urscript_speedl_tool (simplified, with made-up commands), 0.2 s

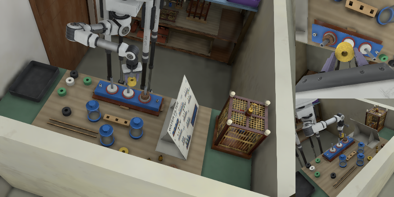R -15 1199 1033, 1 100 -1, -97 1 -24, 55. Base. Camera 1446, 5 80 60, 100 -7 0

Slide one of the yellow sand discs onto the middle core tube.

speedl(in_tool([-0.110, 0.051, 0.020, -0.04, -0.01, 0.00]), a=5)
rq_move(137)
set_base([0.000, 0.000, 0.00])
